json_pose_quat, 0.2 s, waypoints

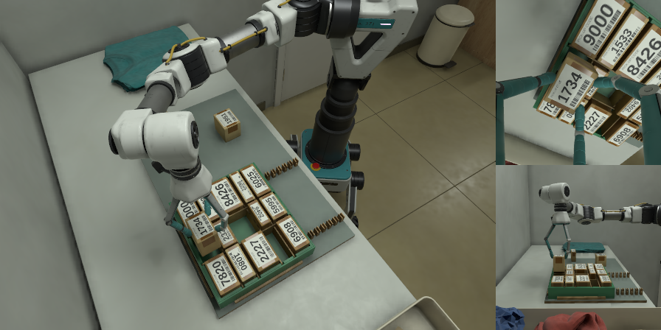R 671 -409 158, 7 8 -99, -58 81 3, 54, tips 0 -43 200, 24 16 200, -23 16 200. Base. Camera 998 -275 875, -57 -6 -82, -9 100 -1
{"arm": {"position": [0.671, -0.409, 0.158], "rotation": [0.046, -0.303, 0.951, 0.029], "gripper": 0.054, "thumb": [0.000, -0.043, 0.200], "index": [0.024, 0.016, 0.200], "middle": [-0.023, 0.016, 0.200]}, "base": [0.000, 0.000, 0.000]}

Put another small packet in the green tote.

{"arm": {"position": [0.672, -0.410, 0.141], "rotation": [0.043, -0.302, 0.952, 0.023], "gripper": 0.040, "thumb": [0.000, -0.017, 0.195], "index": [0.011, -0.003, 0.195], "middle": [-0.010, -0.003, 0.194]}}
